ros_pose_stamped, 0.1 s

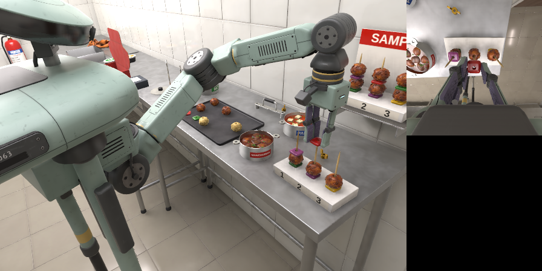R 555 -388 154, 0 0 -100, -32 -95 0, 28. Base. Camera -48 -569 536, 62 59 -52, 64 -76 -10
pose: {position: {x: 0.5551, y: -0.3876, z: 0.1538}, orientation: {x: -0.986, y: 0.164, z: 0.000, w: 0.001}}
gripper: {position: 0.0275}
base: {forward: 0.0000, left: 0.0000, turn_left: 0.000}

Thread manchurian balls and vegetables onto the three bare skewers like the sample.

pose: {position: {x: 0.5550, y: -0.3877, z: 0.1269}, orientation: {x: -0.986, y: 0.164, z: -0.001, w: 0.000}}
gripper: {position: 0.0254}
base: {forward: 0.0000, left: 0.0001, turn_left: 0.000}
